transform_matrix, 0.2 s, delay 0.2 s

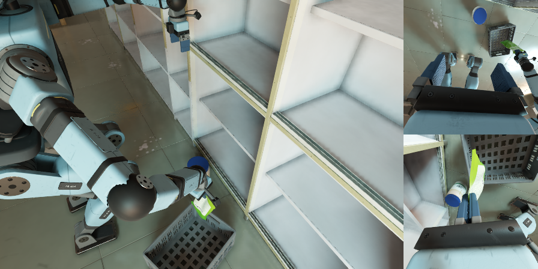R 460 -480 525, 20 8 -98, -90 -37 -21, 1. L 596 -34 979, 0 0 -100, 0 -100 0, 94. Camera 188 -997 1453, 33 63 -70, 88 -48 -1
right matrix: 0.379 -0.904 0.197 0.460 -0.925 -0.371 0.079 -0.480 0.002 -0.212 -0.977 0.525; gripper: 0.001
left matrix: 1.000 0.000 0.000 0.596 0.000 -1.000 0.000 -0.034 0.000 0.000 -1.000 0.979; gripper: 0.094

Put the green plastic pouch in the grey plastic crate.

right matrix: 0.379 -0.904 0.197 0.461 -0.925 -0.371 0.079 -0.480 0.002 -0.212 -0.977 0.486; gripper: 0.000
left matrix: 1.000 0.000 0.000 0.596 0.000 -1.000 -0.001 -0.034 0.000 0.001 -1.000 0.940
